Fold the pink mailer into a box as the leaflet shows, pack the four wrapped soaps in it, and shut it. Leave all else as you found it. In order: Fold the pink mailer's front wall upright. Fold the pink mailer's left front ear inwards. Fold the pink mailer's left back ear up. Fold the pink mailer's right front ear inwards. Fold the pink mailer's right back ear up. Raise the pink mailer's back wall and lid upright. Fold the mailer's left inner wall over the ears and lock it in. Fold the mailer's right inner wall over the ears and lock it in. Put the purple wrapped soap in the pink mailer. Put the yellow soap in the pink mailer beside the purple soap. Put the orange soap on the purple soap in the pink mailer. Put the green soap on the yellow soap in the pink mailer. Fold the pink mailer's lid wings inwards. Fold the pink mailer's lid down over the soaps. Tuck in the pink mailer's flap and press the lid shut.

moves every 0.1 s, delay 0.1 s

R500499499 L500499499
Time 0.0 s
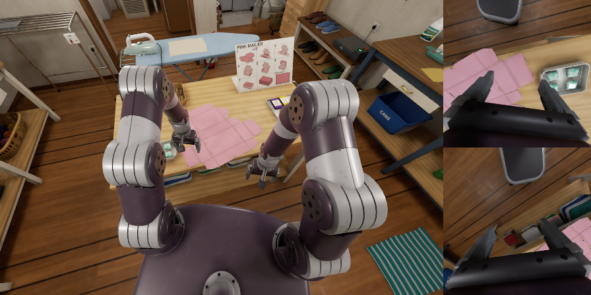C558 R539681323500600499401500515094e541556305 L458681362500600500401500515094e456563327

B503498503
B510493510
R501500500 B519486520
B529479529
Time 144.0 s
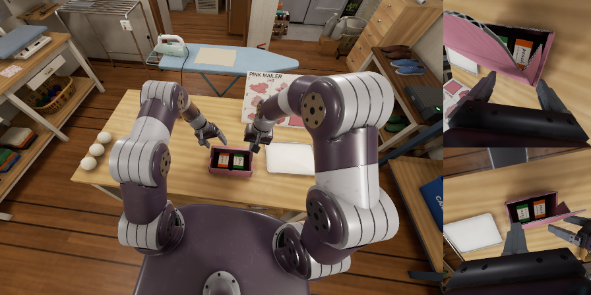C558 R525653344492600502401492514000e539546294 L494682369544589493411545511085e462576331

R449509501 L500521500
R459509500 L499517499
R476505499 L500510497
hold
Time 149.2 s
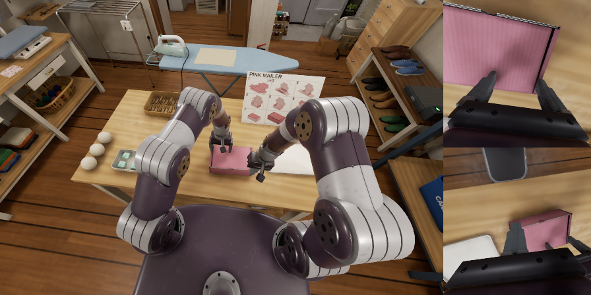C558 R532677330483599503402483510000e543559298 L498695370498600501401498510085e481582333

L499512497498500503500
L499512497
hold
hold
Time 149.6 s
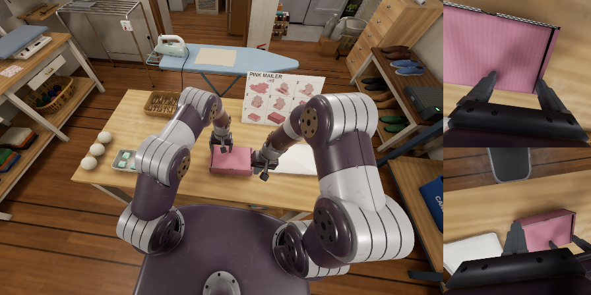C558 R535676329486599501402486511000e545556298 L498695370498600502401498510085e482582333

hold
R502501501
R503501503
hold
hold
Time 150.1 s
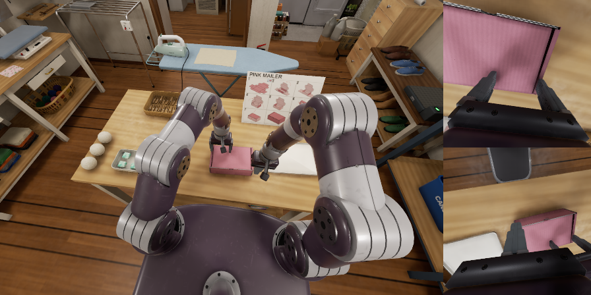C558 R535676330486599501402486511000e545556298 L498695370498600502401498510085e482582333

hold
R505486500500500500510 L495495496
R509474500500500499537 L489478493498500504491
R508479499500500498500 L482464485499500500500
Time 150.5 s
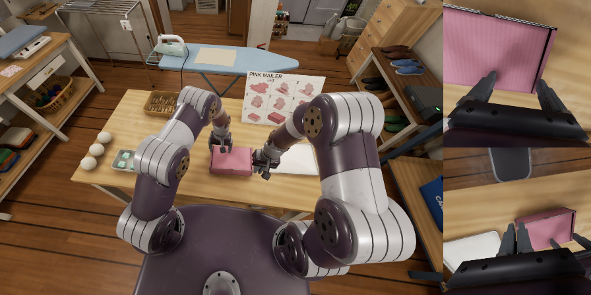C558 R536672329486599501402486511024e545555295 L496693368497600500401497510084e481581331

R505492497500499497523 L476460474500500496490
R503500497500500496500 L473462470500500494500
R502502499500500496500 L473465470499500494494
R501502500 L476470474498500495500
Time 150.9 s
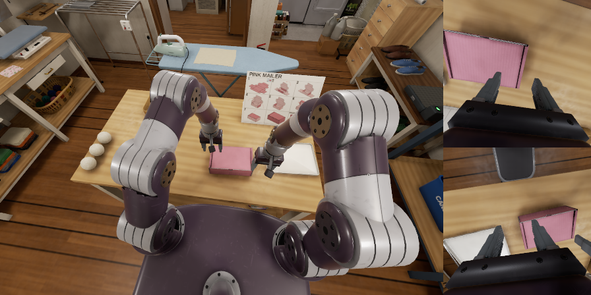C558 R538669329490600501401490510060e545551293 L486677359503600501401503510060e473564324

R501501500 L481476479498500496500
L490486487499500497500
hold
L499499498
